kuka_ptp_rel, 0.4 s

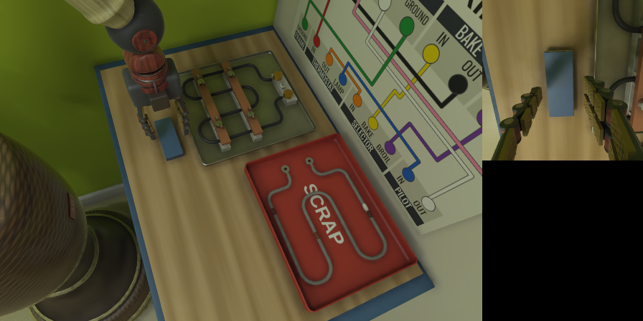R joints -11 2 42 107 -1 28 97, 458 83 67, 1 0 -100, 100 8 1, 58. Torso joints 261. Camera 473 -305 651, 19 41 -89, 95 -30 7

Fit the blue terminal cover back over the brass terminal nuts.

PTP_REL {A1 -0.20, A2 0.92, A3 1.02, A4 -0.16, A5 -0.05, A6 -1.75, A7 0.25}
